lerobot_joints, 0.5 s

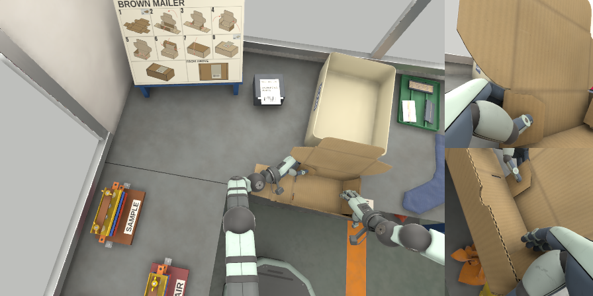R joints 102 38 67 117 53 27 -40, 482 -113 863, -4 -5 -100, 93 37 -5, 81, tips 12 -16 101, 17 94 101, 3 95 102, -10 99 98. L joints 82 11 5 51 -71 14 5, 606 41 860, -1 -93 -36, -94 13 -33, 0, tips 15 -36 101, 16 -52 106, 5 -46 105, -10 -40 101. Torso joints 708. Base. Camera 304 302 1827, 32 6 -94, 17 -98 0
{"right_j1.pos": 101.7, "right_j2.pos": 37.8, "right_j3.pos": 67.4, "right_j4.pos": 116.7, "right_j5.pos": 52.9, "right_j6.pos": 27.3, "right_j7.pos": -39.5, "right_grip.pos": 100, "right_thumb_x.pos": 12.5, "right_thumb_y.pos": -15.8, "right_thumb_z.pos": 100.6, "right_index_x.pos": 17.3, "right_index_y.pos": 94.4, "right_index_z.pos": 101.2, "right_middle_x.pos": 3.0, "right_middle_y.pos": 95.3, "right_middle_z.pos": 102.3, "right_ring_x.pos": -10.4, "right_ring_y.pos": 98.8, "right_ring_z.pos": 97.7, "left_j1.pos": 82.4, "left_j2.pos": 11.5, "left_j3.pos": 4.8, "left_j4.pos": 51.4, "left_j5.pos": -70.9, "left_j6.pos": 14.3, "left_j7.pos": 4.9, "left_grip.pos": 0, "left_thumb_x.pos": 15.0, "left_thumb_y.pos": -36.3, "left_thumb_z.pos": 101.3, "left_index_x.pos": 16.4, "left_index_y.pos": -51.8, "left_index_z.pos": 106.3, "left_middle_x.pos": 4.8, "left_middle_y.pos": -46.1, "left_middle_z.pos": 104.9, "left_ring_x.pos": -10.3, "left_ring_y.pos": -39.9, "left_ring_z.pos": 101.1, "t1.pos": 708.1, "forward.pos": 0.0, "left.pos": 0.0, "turn_left.pos": 0.0}

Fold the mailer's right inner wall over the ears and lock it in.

{"right_j1.pos": 100.9, "right_j2.pos": 30.8, "right_j3.pos": 69.0, "right_j4.pos": 115.9, "right_j5.pos": 62.6, "right_j6.pos": 32.2, "right_j7.pos": -22.3, "right_grip.pos": 100, "right_thumb_x.pos": 12.5, "right_thumb_y.pos": -19.6, "right_thumb_z.pos": 98.0, "right_index_x.pos": 17.3, "right_index_y.pos": 97.6, "right_index_z.pos": 98.8, "right_middle_x.pos": 3.0, "right_middle_y.pos": 98.9, "right_middle_z.pos": 99.8, "right_ring_x.pos": -11.3, "right_ring_y.pos": 100.6, "right_ring_z.pos": 95.8, "left_j1.pos": 81.6, "left_j2.pos": 11.5, "left_j3.pos": 4.8, "left_j4.pos": 50.7, "left_j5.pos": -70.7, "left_j6.pos": 14.0, "left_j7.pos": 4.9, "left_grip.pos": 0, "left_thumb_x.pos": 8.3, "left_thumb_y.pos": -61.3, "left_thumb_z.pos": 85.3, "left_index_x.pos": 16.1, "left_index_y.pos": -26.6, "left_index_z.pos": 94.3, "left_middle_x.pos": 4.3, "left_middle_y.pos": -34.9, "left_middle_z.pos": 98.8, "left_ring_x.pos": -9.4, "left_ring_y.pos": -37.9, "left_ring_z.pos": 100.2, "t1.pos": 708.8, "forward.pos": 0.0, "left.pos": 0.1, "turn_left.pos": 0.0}
